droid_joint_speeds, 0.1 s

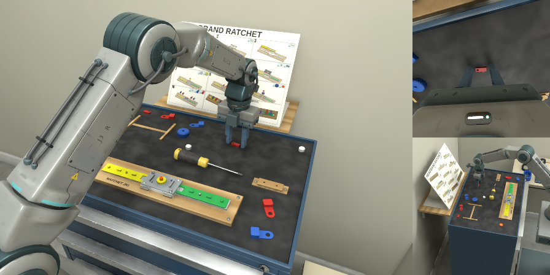R joints 14 45 3 75 -3 60 -6, 663 -136 16, 0 -1 -100, -8 -100 1, 38. Torso joints 551. Base. Camera -39 -368 538, 74 35 -57, 43 -90 0

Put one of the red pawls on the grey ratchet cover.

[0.00, 0.00, 0.00, 0.00, 0.00, 0.00, 0.00, 1.00, 0.000, 0.000, 0.000, 0.00]
